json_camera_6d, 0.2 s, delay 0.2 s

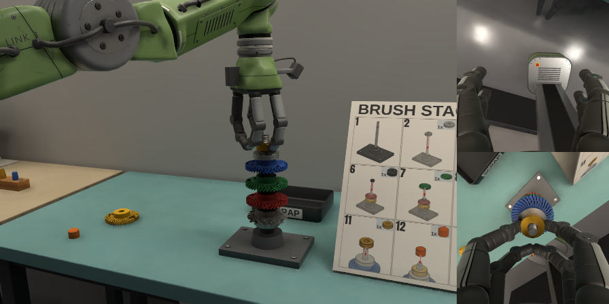R 50 -14 746, 4 97 22, 42 19 -89, 25, tips 18 -20 146, 18 21 145, -18 5 140, -18 -5 140. L -657 64 684, 4 97 23, 99 -1 -11, 126, tips 18 74 147, 18 -74 147, -18 -74 147, -18 74 147. Base. Camera 360, -4 -97 -23
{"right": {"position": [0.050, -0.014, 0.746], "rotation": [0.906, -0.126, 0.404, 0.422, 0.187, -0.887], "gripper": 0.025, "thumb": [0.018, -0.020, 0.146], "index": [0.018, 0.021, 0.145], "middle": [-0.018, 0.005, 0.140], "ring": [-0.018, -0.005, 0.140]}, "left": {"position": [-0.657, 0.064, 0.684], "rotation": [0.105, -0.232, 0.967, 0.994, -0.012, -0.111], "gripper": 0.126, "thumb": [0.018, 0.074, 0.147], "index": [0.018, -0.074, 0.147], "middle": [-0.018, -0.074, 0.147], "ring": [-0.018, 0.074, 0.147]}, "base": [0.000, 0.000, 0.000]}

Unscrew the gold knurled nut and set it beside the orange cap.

{"right": {"position": [0.059, -0.012, 0.737], "rotation": [0.456, -0.215, 0.864, 0.889, 0.071, -0.451], "gripper": 0.012, "thumb": [0.019, -0.020, 0.146], "index": [0.018, 0.020, 0.145], "middle": [-0.018, 0.005, 0.141], "ring": [-0.018, -0.004, 0.140]}, "left": {"position": [-0.656, 0.064, 0.684], "rotation": [0.105, -0.232, 0.967, 0.994, -0.012, -0.111], "gripper": 0.126, "thumb": [0.018, 0.074, 0.147], "index": [0.018, -0.074, 0.147], "middle": [-0.018, -0.074, 0.147], "ring": [-0.018, 0.074, 0.147]}, "base": [0.000, 0.000, 0.000]}
